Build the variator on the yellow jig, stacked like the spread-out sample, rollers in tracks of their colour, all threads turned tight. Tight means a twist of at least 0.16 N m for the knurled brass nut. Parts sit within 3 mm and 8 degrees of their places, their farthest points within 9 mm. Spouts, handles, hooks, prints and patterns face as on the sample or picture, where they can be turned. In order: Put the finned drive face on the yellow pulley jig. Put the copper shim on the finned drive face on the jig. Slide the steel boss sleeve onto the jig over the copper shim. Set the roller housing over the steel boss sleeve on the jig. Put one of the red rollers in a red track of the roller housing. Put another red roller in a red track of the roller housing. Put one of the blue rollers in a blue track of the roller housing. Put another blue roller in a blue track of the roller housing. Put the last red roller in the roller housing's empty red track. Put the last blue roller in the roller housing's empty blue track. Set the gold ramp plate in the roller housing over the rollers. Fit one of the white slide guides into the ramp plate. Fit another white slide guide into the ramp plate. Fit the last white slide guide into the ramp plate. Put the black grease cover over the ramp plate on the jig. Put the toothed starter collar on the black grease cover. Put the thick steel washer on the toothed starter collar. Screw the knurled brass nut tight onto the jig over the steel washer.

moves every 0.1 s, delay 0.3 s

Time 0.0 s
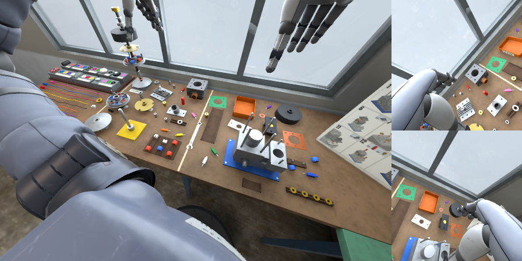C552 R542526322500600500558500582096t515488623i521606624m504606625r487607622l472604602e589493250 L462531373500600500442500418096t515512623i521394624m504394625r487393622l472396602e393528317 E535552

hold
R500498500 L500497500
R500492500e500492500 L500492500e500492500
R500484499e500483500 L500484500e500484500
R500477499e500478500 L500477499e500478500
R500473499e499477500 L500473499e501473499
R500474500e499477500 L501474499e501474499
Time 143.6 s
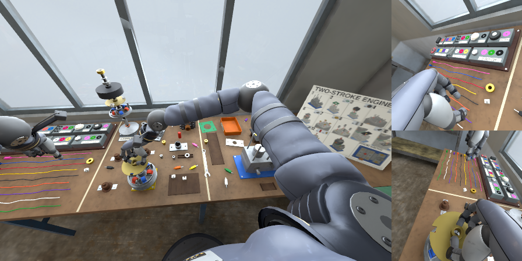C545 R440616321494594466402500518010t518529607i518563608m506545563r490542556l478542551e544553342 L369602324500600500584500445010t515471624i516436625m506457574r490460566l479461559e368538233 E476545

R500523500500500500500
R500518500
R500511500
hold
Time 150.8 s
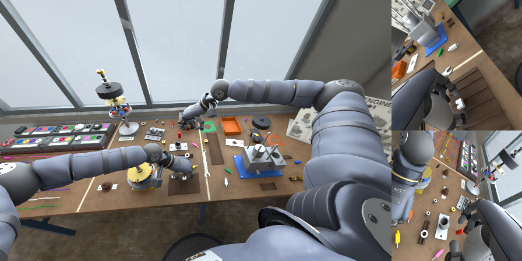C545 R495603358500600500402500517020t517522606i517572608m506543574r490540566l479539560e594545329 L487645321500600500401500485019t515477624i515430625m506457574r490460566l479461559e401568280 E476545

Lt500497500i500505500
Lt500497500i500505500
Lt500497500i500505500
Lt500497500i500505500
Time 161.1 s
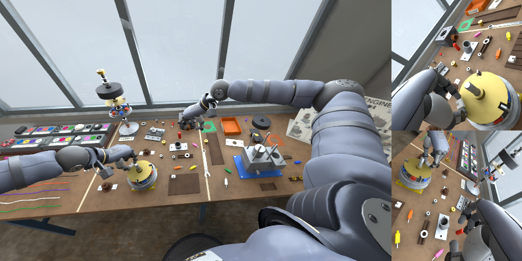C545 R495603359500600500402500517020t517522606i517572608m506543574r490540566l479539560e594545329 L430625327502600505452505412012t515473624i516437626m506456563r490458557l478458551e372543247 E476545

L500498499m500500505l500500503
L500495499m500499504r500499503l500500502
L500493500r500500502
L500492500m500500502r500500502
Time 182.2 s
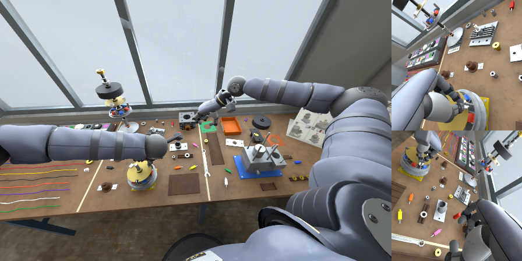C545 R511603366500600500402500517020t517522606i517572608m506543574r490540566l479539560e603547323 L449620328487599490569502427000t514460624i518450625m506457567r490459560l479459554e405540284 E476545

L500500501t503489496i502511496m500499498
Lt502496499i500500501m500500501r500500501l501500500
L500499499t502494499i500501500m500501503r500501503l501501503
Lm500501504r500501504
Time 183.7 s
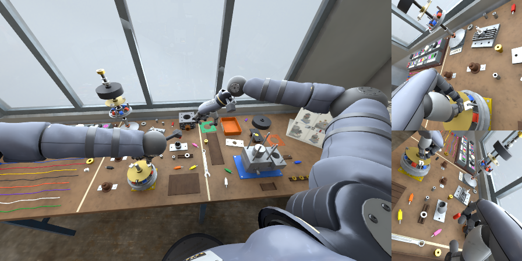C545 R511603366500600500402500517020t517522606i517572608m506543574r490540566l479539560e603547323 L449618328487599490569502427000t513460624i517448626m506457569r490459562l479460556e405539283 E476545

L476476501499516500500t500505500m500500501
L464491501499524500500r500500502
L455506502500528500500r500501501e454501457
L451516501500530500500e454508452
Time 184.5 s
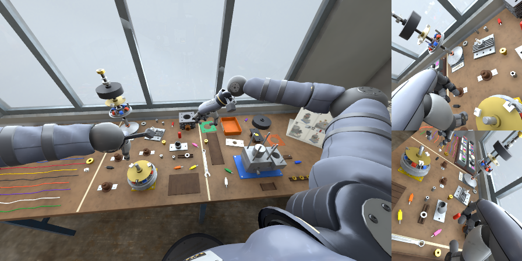C545 R511603366500600500402500517020t517522606i517572608m506543574r490540566l479539560e603547323 L426609329484599496527501404020t514478624i515428625m506457574r490460566l478461559e379533257 E476545

L455518501500527500500
L460516501500525500500e496495486
L465513503500520500500e498498493
L470510504501517500500e495514493
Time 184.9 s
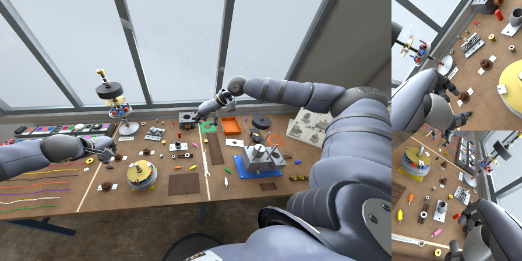C545 R511602366500600500402500517020t517522606i517572608m506543574r490540566l479539560e603547323 L406617330484599503483500401020t514478624i515428625m506457574r490460566l478461559e371537241 E476545

L472511502501516500500e491530487
L469512501500518501500e492539489
Re500499500 L465513500500520501500e495543493
L463514501500522500500e500540500
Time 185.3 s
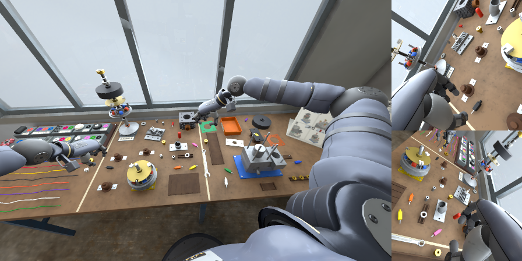C545 R511602366500600500402500517020t517522606i517572608m506543574r490540566l479539560e602546323 L391622331486599508455500410020t514478624i515428625m506457574r490460566l478461559e368542237 E476545

Re499503501 L459516502500524500500e505534513
L459519503501525501500
L468523502501524501500
L480525501500521501500
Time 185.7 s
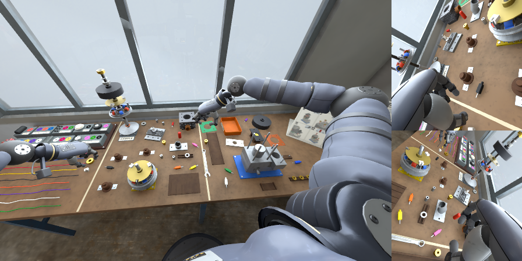C545 R511603366500600500402500517020t517522606i517572608m506543574r490540566l479539560e603546323 L378628332488599510435500424020t514478624i515428625m506457574r490460566l478461559e368555235 E476545

L491522500500512501500
L497515500
L499507499
hold
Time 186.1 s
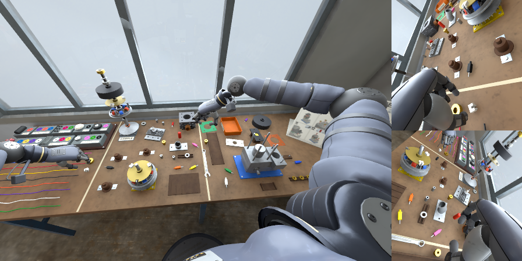C545 R511602366500600500402500517020t517522606i517572608m506543574r490540566l479539560e603547323 L365638333493599515412500453020t514478624i515428625m506457574r490460566l478461559e374568249 E476545

L499500500500500500500
hold
hold
hold
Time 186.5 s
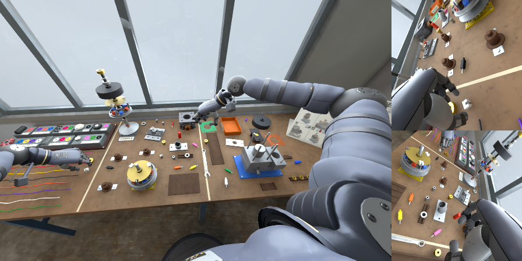C545 R511602366500600500402500517020t517522606i517572608m506543574r490540566l479539560e603547323 L364641333492599515411500454020t514478624i515428625m506457574r490460566l478461559e375569250 E476545

hold
L501504500
L502509500
L502512500
L500510499
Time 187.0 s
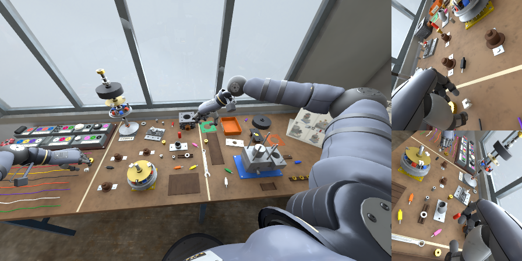C545 R511602366500600500402500517020t517522606i517572608m506543574r490540566l479539560e603547323 L364641333492599515411500454020t514478624i515428625m506457574r490460566l478461559e375570250 E476545

L499505499
hold
hold
Lt501495500i500504500
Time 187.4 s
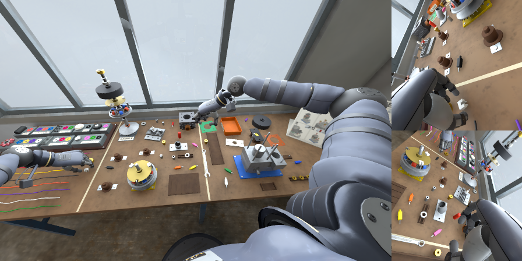C545 R511602366500600500402500517020t517522606i517572608m506543574r490540566l479539560e603547323 L364646332492599515411500454020t514478624i515428625m506457574r490460566l478461559e376572250 E476545

hold
L500500500t500495500i500504500
Lt500496500i500504500
Lt500496500i500504500
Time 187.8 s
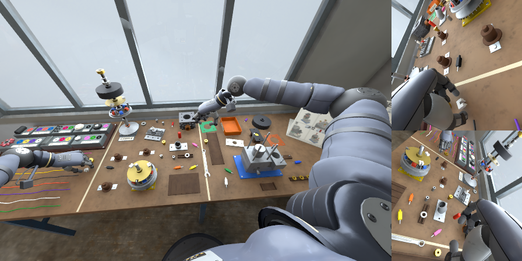C545 R511602366500600500402500517020t517522606i517572608m506543574r490540566l479539560e603547323 L364646332492599515411500454017t515475624i515430626m506457574r490460566l478461559e376572251 E476545

Lt500496500i500504500
Lt500496500i500504500
Lt500496500i500505500
Lt500496500i501505500
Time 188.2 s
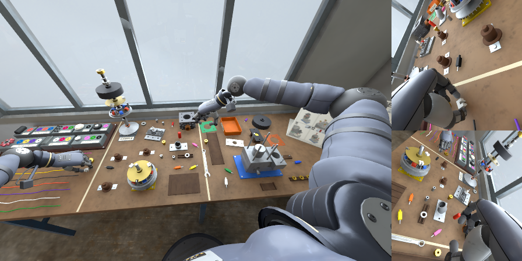C545 R511602366500600500402500517020t517522606i517572608m506543574r490540566l479539560e603547323 L364646332492599515411500454008t515469624i515436626m506457574r490460566l478461559e376572251 E476545

Lt500499499i500502499
Lt500494498i501506498m500500499r500500499l501500499
Lt501490496i502510496m500500497r500500497l501500497
L500497500t501489497i502511497
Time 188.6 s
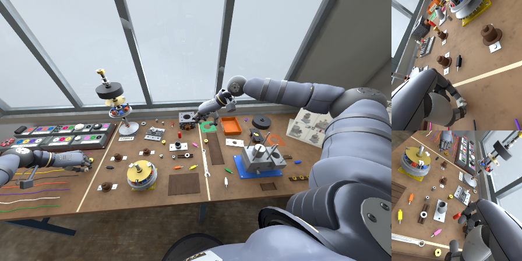C545 R511602366500600500402500517020t517522606i517572608m506543574r490540566l479539560e603547323 L364646333492599515411500454005t515468625i516438626m506457574r490460566l478461559e376572251 E476545

L500491500500501500500m500500497r500500497l501500497
L503480499500502500500m500500497r500500497
L507468498500504500500i501511496m500500497r500500497l500500498e491479490
L519465494500506500500m500500497r500500497l500500498
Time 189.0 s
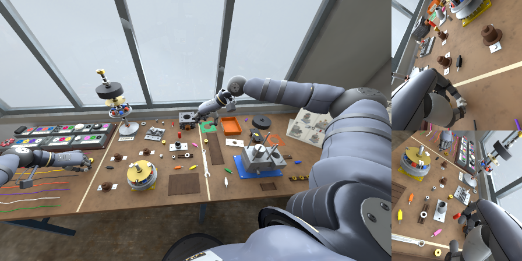C545 R511602366500600500402500517020t517522606i517572608m506543574r490540566l479539560e603547323 L365644332492599515411500455004t515467624i516439626m506456571r490460563l479461556e376571250 E476545

L534471490500506500500
L546480486500506500500t502489497i502510497m500500497r500499497l500499498
L550485485500506500500
L551487485500507499500m500500497l500499498e494488484
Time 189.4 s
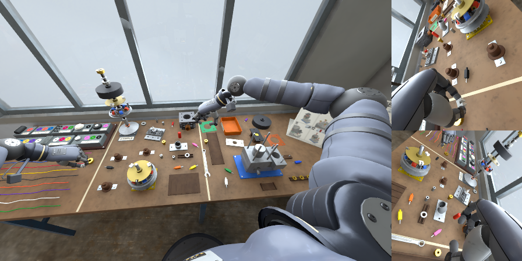C545 R511602366500600500402500517020t517522606i517572608m506543574r490540566l479539560e603547323 L373631330493599516408500461004t515467624i516440625m507456567r491460559l479461554e371563243 E476545

L552488485500507499500t501489497r499499499l500499499
L551488485500506499500
L551488485500506499500m500499498r499499499l500499499
L551488485499507499500e500493501
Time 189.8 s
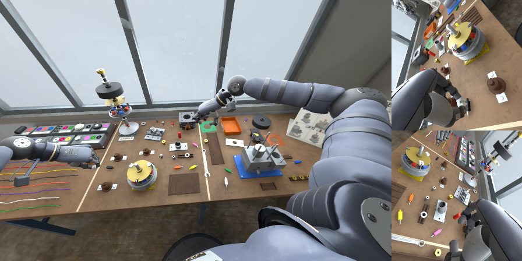C545 R511602366500600500402500517020t517522606i517572608m506543574r490540566l479539560e603547323 L395625324494598517405500470004t516467624i516440625m507456564r490459557l479459552e368558236 E476545

L551488486499508500500e501489506
L551488486500507500500r500498499
L551488485500507499500
L548491486500507499500
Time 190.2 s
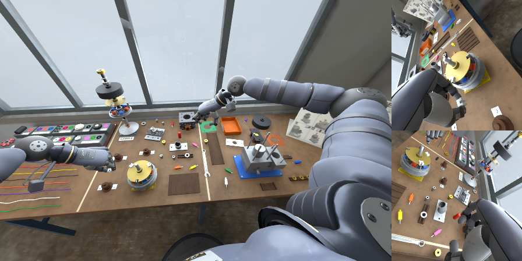C545 R511602366500600500402500517020t517522606i517572608m506543574r490540566l479539560e603547323 L417620318496599517402500480004t516467624i516439625m507455562r490458556l478458551e368554236 E476545

L542499488500507500500
L529507491500506500500
L514513496e503503508
L503511499500501499500
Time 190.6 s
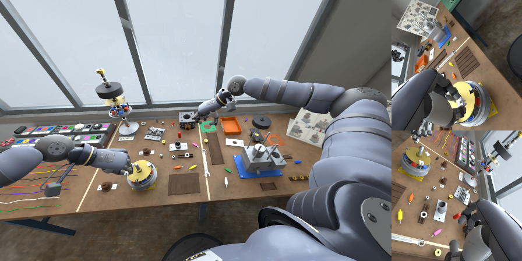C545 R511602366500600500402500517020t517522606i517572608m506543574r490540566l479539560e603547323 L437616312498599517400500490004t516467624i516439625m507455562r490457555l478458551e369552242 E476545

L499505500
hold
L500500500
hold
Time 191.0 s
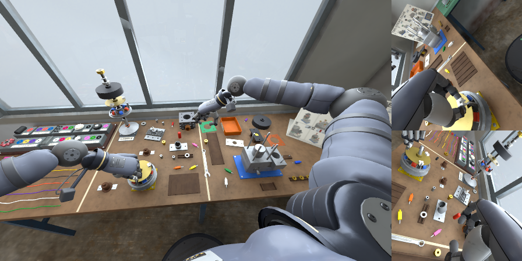C545 R511602366500600500402500517020t517522606i517572608m506543574r490540566l479539560e603547323 L441621311499599517400500493004t516467624i516439625m507455562r490457555l478458551e370554243 E476545

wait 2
L499501501498499499500
L498503501498498498500
L499503501
hold
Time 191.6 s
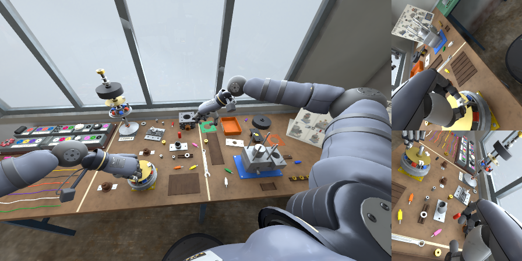C545 R511602366500600500402500517020t517522606i517572608m506543574r490540566l479539560e603547323 L441621311499599517400500493004t516467624i516439625m507455562r490457555l478458551e370554244 E476545

L500499500499500500500
hold
L500500500500500500500
hold
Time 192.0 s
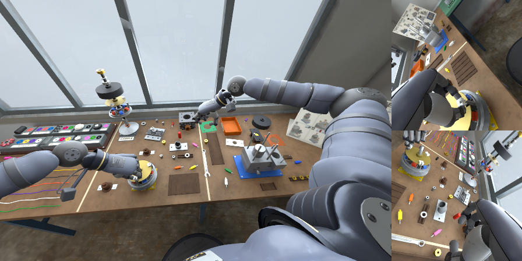C545 R511602366500600500402500517020t517522606i517572608m506543574r490540566l479539560e603547323 L440622311501599515400502491004t516467624i516439625m507455562r490457555l478458551e370555244 E476545

hold
L501500500
hold
hold
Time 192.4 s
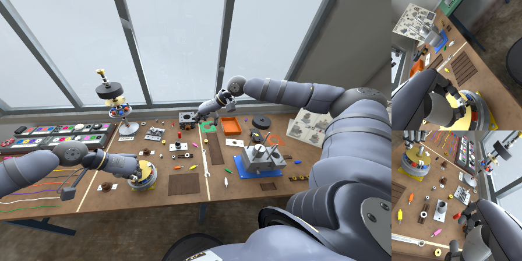C545 R511602366500600500402500517020t517522606i517572608m506543574r490540566l479539560e603547323 L440622311501599515400502491004t516467624i516439625m507455562r490457555l478458551e370555244 E476545

hold
L499500500501500500500
hold
hold
hold
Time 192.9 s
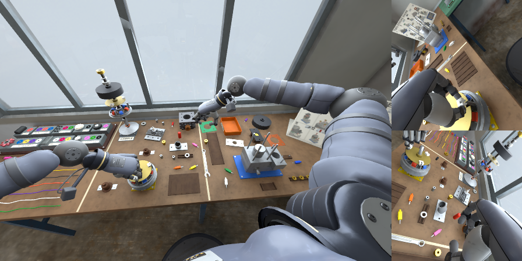C545 R511602366500600500402500517020t517522606i517572608m506543574r490540566l479539560e603547323 L440622311501599515400502491004t516467624i516439625m507455562r490457555l478458551e370555244 E476545

L500501500
L500503500
L500504499
L500503498
hold
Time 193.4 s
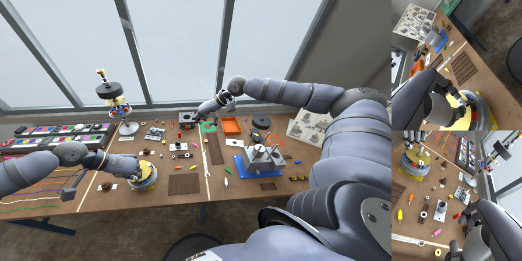C545 R511602366500600500402500517020t517522606i517572608m506543574r490540566l479539560e603547323 L440623311501599516400502491004t516467624i516439625m507455562r490457555l478458551e370556243 E476545

Lt502489497i501510497
hold
hold
L500502500
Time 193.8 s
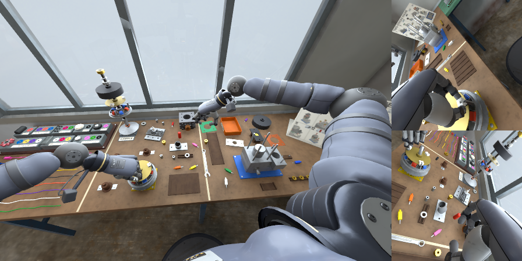C545 R511602366500600500402500517020t517522606i517572608m506543574r490540566l479539560e603547323 L440623311501599516400502491004t516466624i516439625m507455562r490457555l478458551e370556243 E476545

L500503500
hold
L500501500
hold
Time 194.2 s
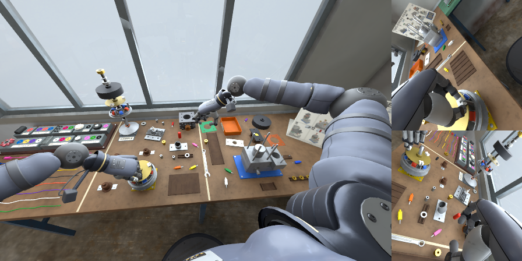C545 R511602366500600500402500517020t517522606i517572608m506543574r490540566l479539560e603547323 L440624311501599516400502491004t517466624i516439626m507455562r490457555l478458551e370556243 E476545

hold
Lt501492498i501508498
Lt500497499i500503499
Lt500501500i500499500
Lt500502500i500498500
